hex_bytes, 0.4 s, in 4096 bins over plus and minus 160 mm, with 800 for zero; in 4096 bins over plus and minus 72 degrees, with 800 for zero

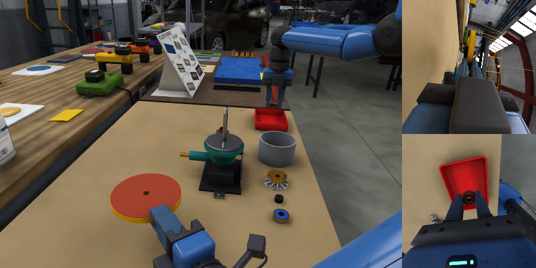R 260 340 927, 0 100 0, 99 0 -15, 31. L -60 321 342, -51 0 86, 0 -100 0, 10. Base. Camera 416, 1 44 90, 100 -1 0

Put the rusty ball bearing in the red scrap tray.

81A7E898A800800800FF3800800800800800800FFF800800800
